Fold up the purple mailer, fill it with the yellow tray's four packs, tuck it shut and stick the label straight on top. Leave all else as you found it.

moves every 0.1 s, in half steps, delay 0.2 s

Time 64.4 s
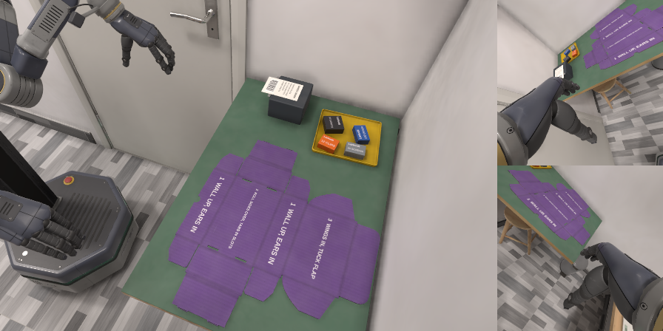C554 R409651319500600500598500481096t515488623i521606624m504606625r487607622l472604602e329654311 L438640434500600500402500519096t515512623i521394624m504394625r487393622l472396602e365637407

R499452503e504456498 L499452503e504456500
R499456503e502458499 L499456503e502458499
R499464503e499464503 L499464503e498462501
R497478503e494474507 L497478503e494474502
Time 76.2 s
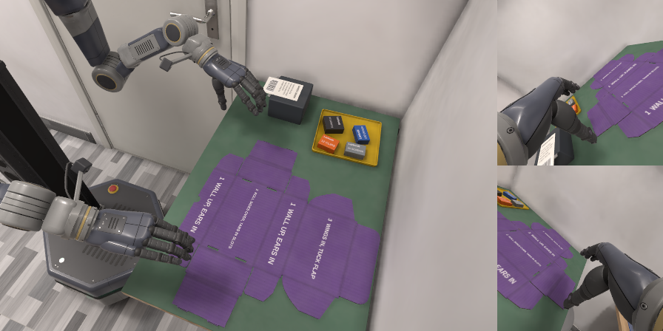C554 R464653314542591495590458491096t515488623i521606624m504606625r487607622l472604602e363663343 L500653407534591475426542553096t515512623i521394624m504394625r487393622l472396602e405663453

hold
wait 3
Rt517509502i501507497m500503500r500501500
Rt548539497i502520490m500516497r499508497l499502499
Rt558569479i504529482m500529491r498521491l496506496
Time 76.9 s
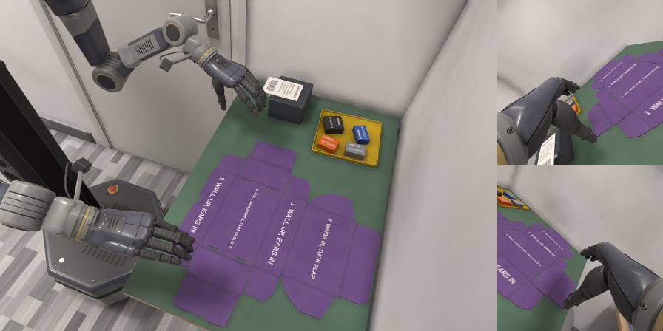C554 R464653314542591495590458491096t515488623i521606624m504606625r487607622l472604602e363663343 L500653407534591475426542553096t515512623i521394624m504394625r487393622l472396602e405663453

Rt535586459i505530476m500537482r497525486l492512490
Rt497576456m501528481r496525482l491514488
Rt481547471r497516487l492513487
Rt485521486i500503496m500505495r499506495l496505495
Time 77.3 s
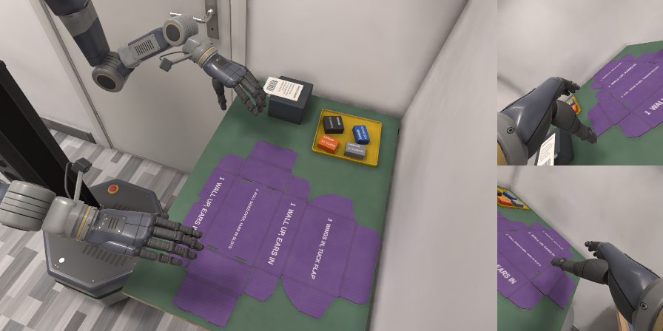C554 R464653314542591495590458491066t578555604i525634607m504638616r485627613l468610599e363663343 L500653407534591475426542553096t515512623i521394624m504394625r487393622l472396602e405663453

Rt491506497i501498502m500492507r500498501l498502497
Rt494494509i502492508m500452524r501471518l501491507
Rt489486516i503483513m500404504r505420511l506455517
Rt481480516i502477514m501404455r507403469l515423495
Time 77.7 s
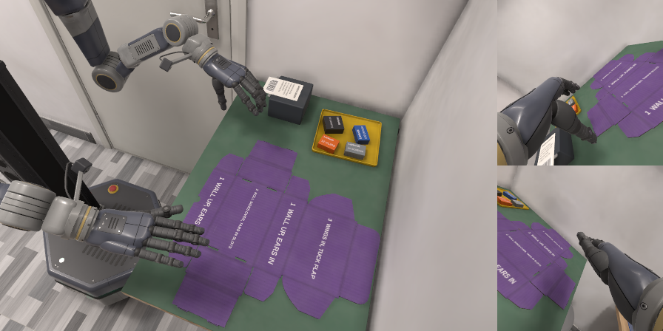C554 R464653314542591495590458491027t560602575i526639603m504650606r483640602l461620589e363663343 L500653407534591475426542553096t515512623i521394624m504394625r487393622l472396602e405663453

Rt480486509i501484509m502445439r505434443l515432460
Rt485493502i500492504m501488459r502480450l518469454
Rt493497500i500495502m500500487l504496472
Rt498496502m500500496l499500490
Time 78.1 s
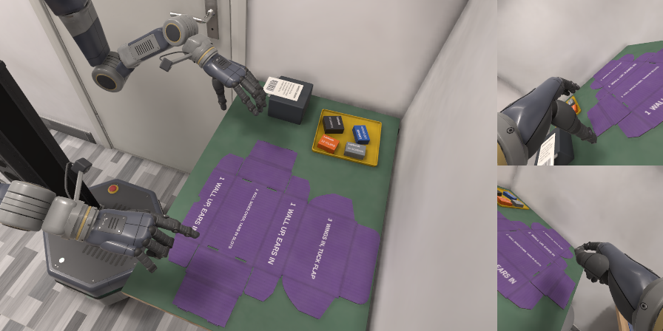C554 R464653314542591495590458491000t539583593i529614620m506540578r490538581l474541584e363663343 L500653407534591475426542553096t515512623i521394624m504394625r487393622l472396602e405663453

R504502499501502504500i500498500r500500498l500501497 L505502496501498504500
R532522482506510521500t500498501l500501498 L538522482511492519500
R563544463510518539500t500499500 L572542464520486535500
R579554455511522547500 L592550455524482542500
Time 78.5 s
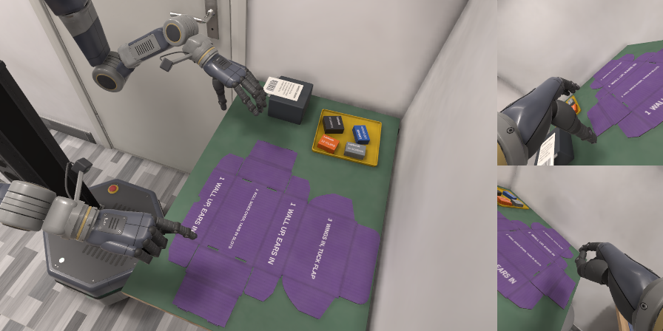C554 R464653314541591495591459490000t533579595i529610622m506540564r490537560l478537555e364663343 L500653407533591476426541553096t515512623i521394624m504394625r487393622l472396602e406662453

R577554454512524549500 L592550455524482542500
R564548461510522543500 L578544462522484537500
R552542468509518535500 L563540470518486532500
R541548474507514529500 L551544477515488524500
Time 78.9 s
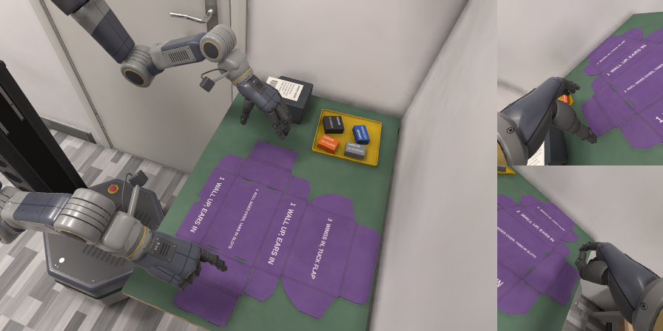C554 R479665305508600500596492473000t533578595i529610621m506540564r490537559l478538554e384653329 L518664399506600494412508547096t515512623i521394624m504394625r487393622l472396602e432652448

R530564482505510519500 L534560483510492515500
R516564492502506510500 L518564491505496509500
R503536497 L506538498501498504500
R498508501
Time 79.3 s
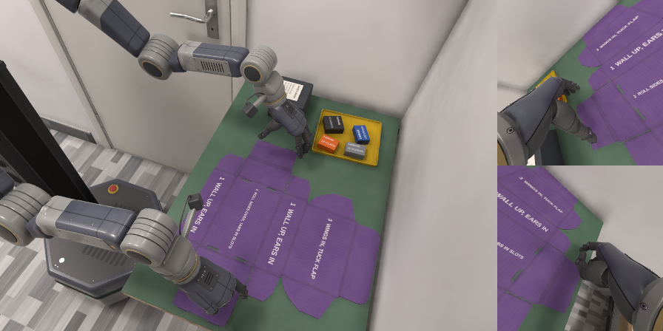C554 R488676299485599507592516463000t533578595i529610621m506540564r490537559l478538554e399642325 L529675394486599506409484539096t515512623i521394624m504394625r487393622l472396602e447638439

L496500501
hold
R498500501
hold
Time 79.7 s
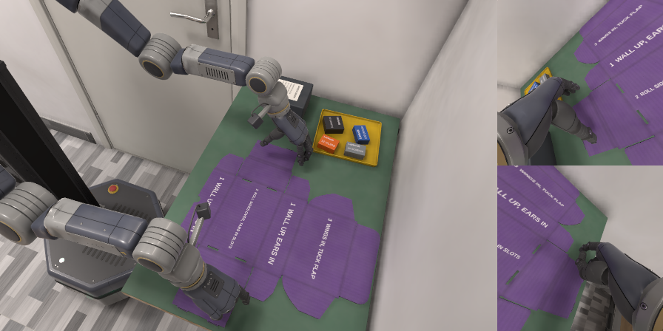C554 R489681298484598507591517462000t533578595i529610621m506540564r490537559l478538554e399642325 L530680393484598507409483538096t515512623i521394624m504394625r487393622l472396602e447637438

hold
hold
R497498499
hold
hold
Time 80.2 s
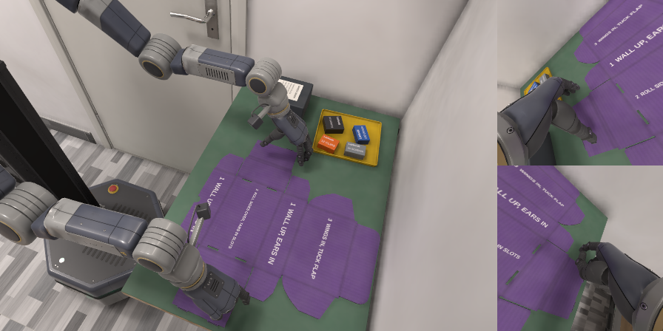C554 R489681298484599507591517462000t533578595i529610621m506540564r490537559l478538554e399642325 L530680393484598507409483538096t515512623i521394624m504394625r487393622l472396602e447637438

hold
R498514501 L498512501
R498530501 L498528501
R496536501 L498534501
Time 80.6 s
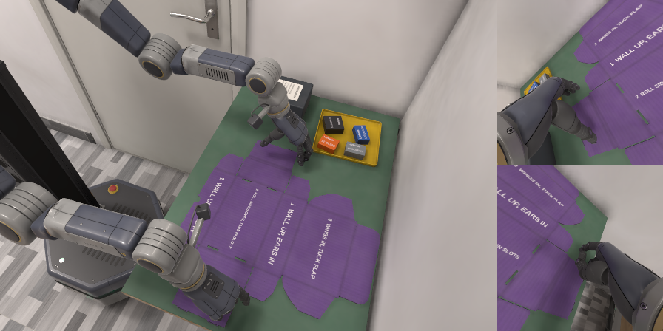C554 R489682298484599507591517462000t533578595i529610621m506540564r490537559l478538554e399642325 L530681393484598507409483538096t515512623i521394624m504394625r487393622l472396602e447637438

R496532501 L498532501
R493522505 L492524501
R488514507 L487516505
R481508507 L482510509
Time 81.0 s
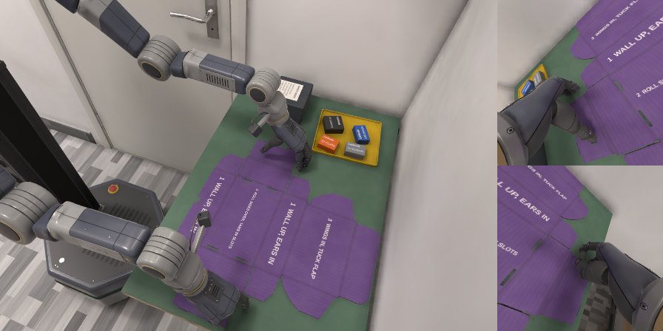C554 R489689298484598507591517462000t533578595i529610621m506540564r490537559l478538554e399643326 L530688393484598507409482538096t515512623i521394624m504394625r487393622l472396602e446638438

R478506508i500497501 L476508511
R476506509 L470508511m500504501
R470506511 L464508513m500505502
R457504516 L454508519m500506502
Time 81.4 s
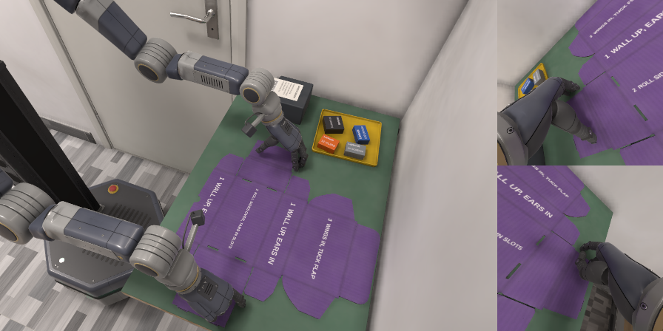C554 R486690299486599506591516462000t533578595i529614619m506540564r490537559l478538554e395646327 L527688394486599506409484538096t515512623i521394624m504390624r487393622l472396602e443641440

R446504520 L443508524502498506500m501507502
R440504522501498504500i499495503 L435508526m501508502
R438504523i499494503 L431508528502498506500m500508502
R437504526501498504500i499492503 L430508529m500508502
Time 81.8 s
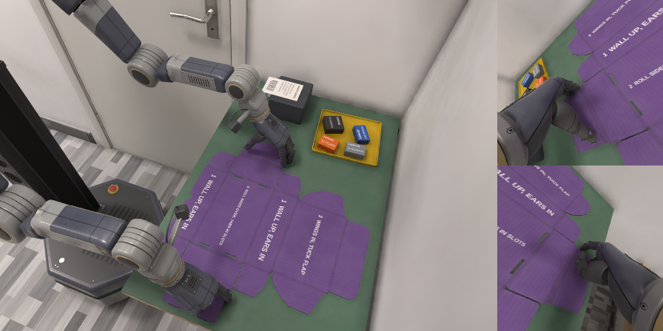C554 R477690303486599506591515462000t533578595i529614619m506540564r490537559l478538554e388651330 L517688398486599506409485538096t515512623i521394624m504390625r487393622l472396602e436648443

R437504526i499491503 L430508529502498506500
R436506524 L430508529i500501500m500508501
R438506523500498506500i500493503 L431508526
R444506521i500493503 L440508522
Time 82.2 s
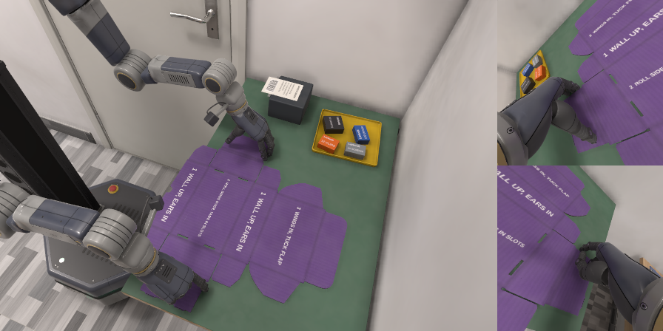C554 R464690308486599506592515463000t533578595i529611621m506540564r490537559l478538554e378658335 L504688403486599505408485536096t515512623i521394624m504393625r487393622l472396602e424656447

R453506518502498506500 L450508521502498506500i500499500
R461506515 L460508517
R468506512i499492502 L466506513m500504501
L478506508
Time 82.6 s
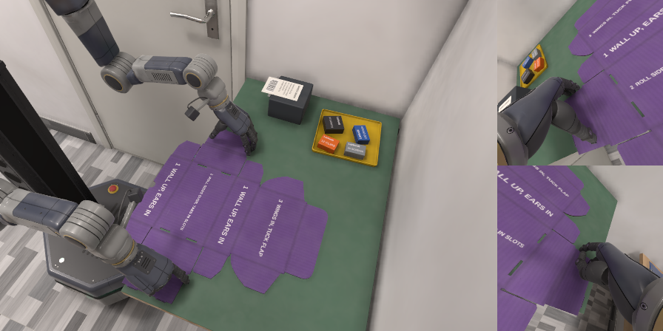C554 R454690311486599506592515464000t533578595i529611621m506540564r490537559l478538554e369661340 L493689408486599506408485536096t515512623i521394624m504395625r487393622l472396602e413661450

R491508504i499493502
hold
Lm499504502
R494502502 L494504502t500496501i500504501m499506501r500504500l500503502
R498472501507504506500 L490482502501504504500t500495502i500503501m500503501r500507500l500505503
R506442498513510506500i499494502 L484462497501510502500t500490503i500506502m500506500r500504500l500503502
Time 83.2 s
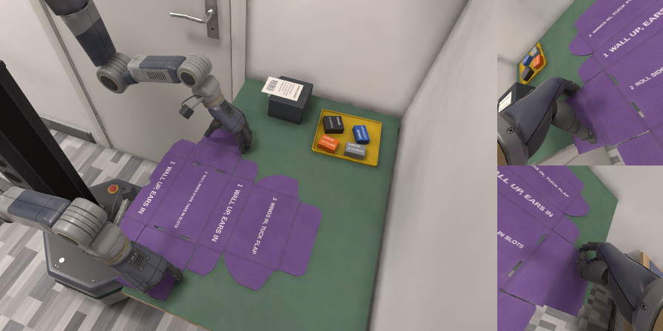C554 R452690312486599506592515465000t533578595i529610621m506540564r490537559l478538554e366662342 L490688409486599506408485536096t515512623i521394624m504395625r487393622l472396602e410662451

R520446490525520504500i500502500 L471464492497526499500t500498500i500502500m500501499
R529472487536532506500i500505498 L454482485497542497500
R533488485541536506500i500505498 L447496484495550493500m500499500
R533492485543536505500 L447502484495550493500t500502500
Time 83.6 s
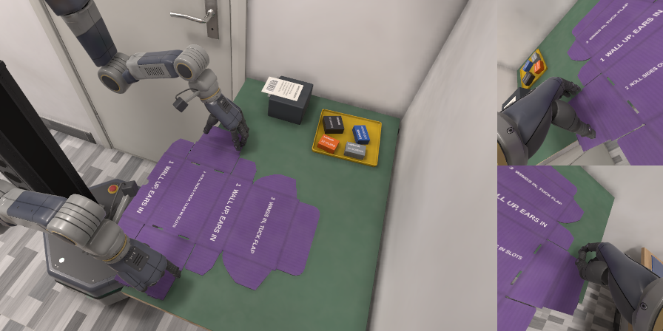C554 R454681312484597517589522459000t533578595i528605623m506540564r490537559l478538554e373660337 L486683408486599507412485545089t515504625i521400626m504400625r488399622l472400605e410662451

R533496485543536505500 L447502484495550493500
R531498486543536505500 L447502484495550493500
R531498486542538504500 L448504485497550493500
R532498488540538504500 L448504485498550494500
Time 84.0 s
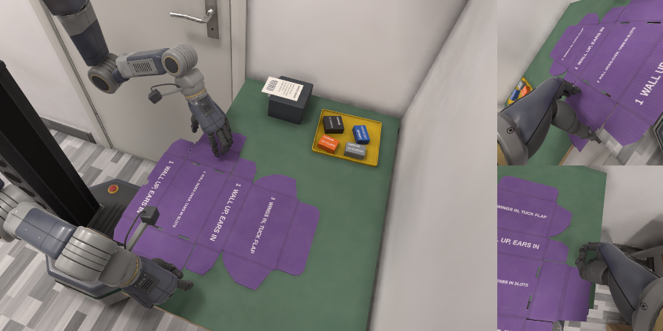C554 R461679310489585551574542447000t533578595i528609621m506540564r490537559l478538554e384654331 L475683404494600507434491575092t515508624i521403627m504399625r488398622l472400605e401663452

R530498489540536504500 L448504485496550495500
R530498489540536504500 L448504485495550493500
R530498489541536506500 L448502485495550493500
R529498491543536505500 L448502485496550495500
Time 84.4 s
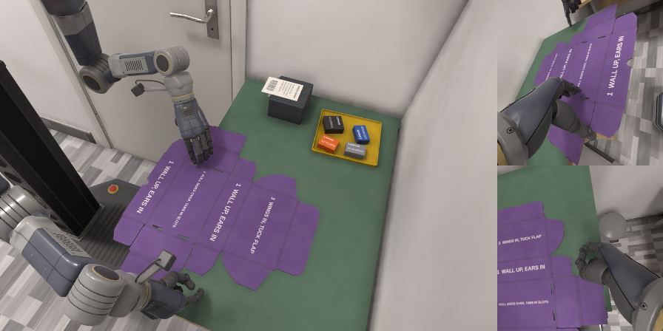C554 R469678308504564577556562445000t533578595i528609621m506540564r490537559l478538554e391649328 L464684400502600506467495594092t515508624i521403627m504399625r488398622l472400605e395664453

R529500491542536504500 L448504485495550493500
R529500491540538504500 L448506485495550493500
R529498493541538506500 L453514488498544494500
R530498495541536506500 L462520491499536496500
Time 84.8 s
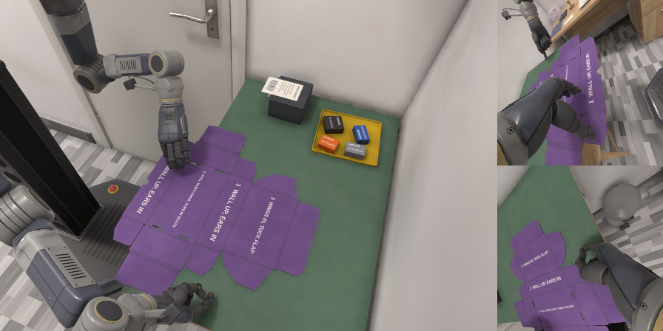C554 R477677306526537589539580455000t533578595i528609621m506540564r490537559l478538554e395645325 L453685397509600500505500600092t515508624i521403627m504399625r488398622l472400605e391664453

R528498496540536504500 L479526495499520498500
R528500496540536504500 L493528498
R529500498541536506500 L498526501
R530498501538534505500 L499524503500500500500
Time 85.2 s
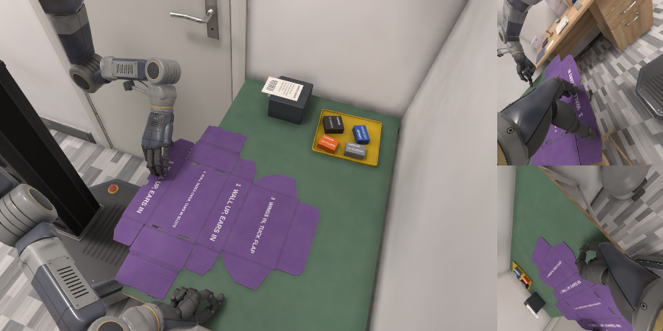C554 R485676304550510586526593474000t533578595i528609621m506540564r490537559l478538554e398643325 L445689394511599496531500595092t515508624i521403627m504399625r488398622l472400605e388664453

R530500517524522502500 L499516503i500495498
R532502533
R533502541 Li500496499
R531502542 L501496502
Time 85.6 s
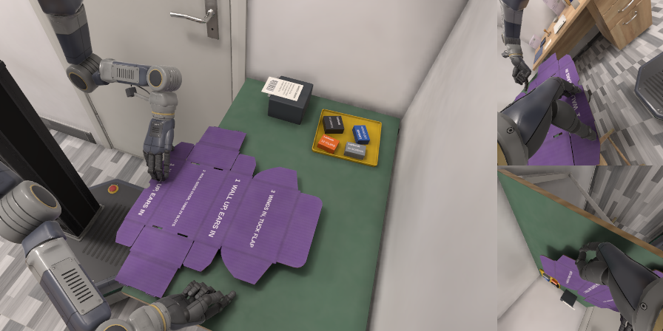C554 R493675305568491573519598495000t533578595i528609621m506540564r490537559l478538554e399643327 L445694394511599496531500595092t515508624i521403627m504399625r488398622l472400605e387664453

R516500526 L508478499
R504498509 L521460492
L546462481
Ri501500500 L573476473
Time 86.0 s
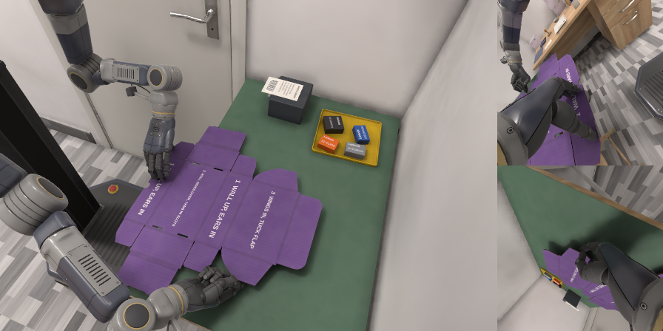C554 R499676312568491572519598495000t533578595i528610621m506540564r490537559l478538554e401643330 L446692394511599496531500595094t515508624i521400626m504399625r488398622l472400605e388664453

L592488466e609484495
L597494463
L598498465
L587504465497500499500
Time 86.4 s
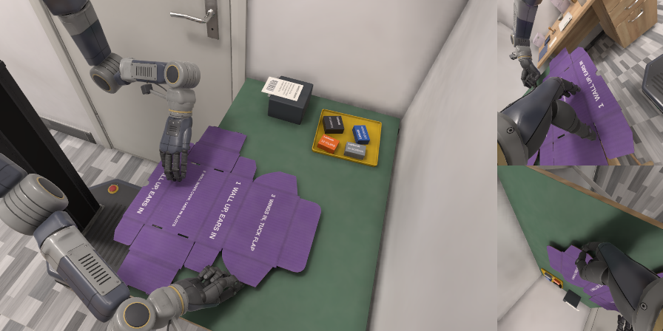C554 R499676312568491572519598495000t533578595i529610621m506540564r490537559l478538554e401643330 L461686388511599496531500595094t515508624i521399626m504399625r488398622l472400605e407662452

L554516478
L521530492
R496498501500500500500 L502536499
R498496505501500497500 L499534503
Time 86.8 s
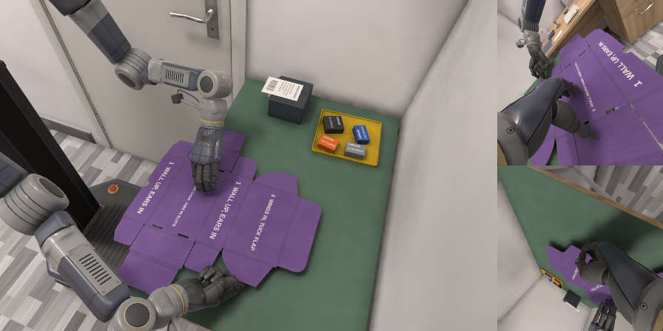C554 R499676312568491572519598495000t533578595i529610621m506540564r490537559l478538554e401643331 L479688381511599496531500595094t515508624i521399626m504399625r488398622l472400605e424656449

R496488518503496484500i499499501 L497530503t500496501i500499500m500500501
R496480534503490469500 Lt500491502i500501500m500501501
R488472537503484456500i499497501 L500530504t501489503i500502501m500502501
R479464529499480451500i499498501 Lt501490502
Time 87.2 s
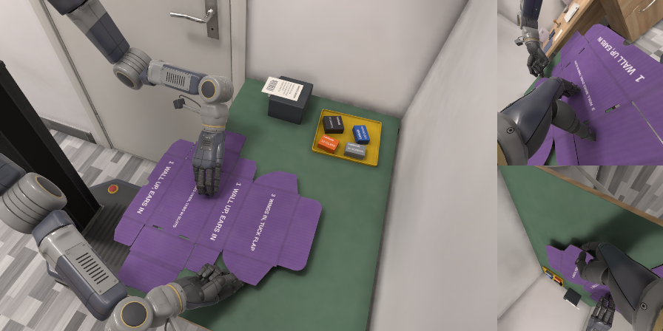C554 R498675314567487573524597496000t533578595i530612621m506540564r490537559l478538554e401644331 L480690380512599494531502595094t515509624i521399626m504400625r488398622l472400605e424656449

R466462523491478452500i499497501 Lt500492502i500501501m500501501
R458458518482480453500i499496502 Lt500491502i500501500
R449460519475480456500e473522508 Lm499502501
R446462520471480457500i499495502 Lt500491502
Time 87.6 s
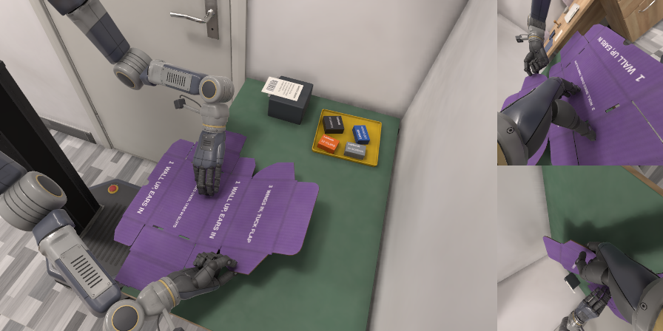C554 R492667320548469582555583499000t533578595i529613620m506540564r490537559l478538554e398647334 L480691380512599494531502595093t515508624i521400626m505400625r488398622l472400605e424656449

R441468520471484457500i499494502 Lt500493502m499501501
R436476524470486456500 Lt500494501i500501500
R431486526471490456500 Lt500495501
R429494527472492455500 Lt500496501i500499500m500500501
